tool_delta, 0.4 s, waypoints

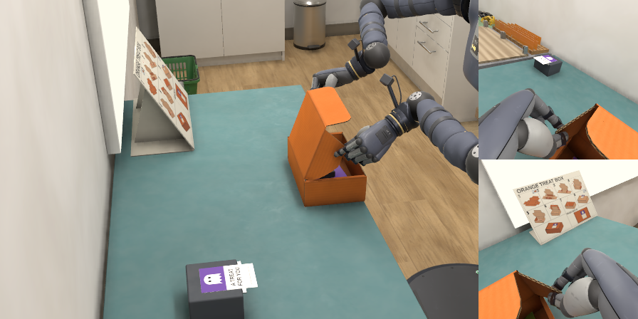R 177 789 1674, -50 69 -53, -72 0 69, 0, tips 15 37 125, 17 50 125, 6 44 66, -10 41 59, -21 40 53. L 217 792 1394, -71 61 35, 44 0 90, 0, tips 15 -38 124, 16 -52 126, 6 -43 65, -9 -41 58, -21 -41 53. Base. Camera 952, -2 50 87, 100 4 0

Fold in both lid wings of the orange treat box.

R503475509483516514501t501513496i501492497m500500497r500501499l500501498 L505514506509510493500t501489496i502512496m500499498r499499498l500499498 B500500500
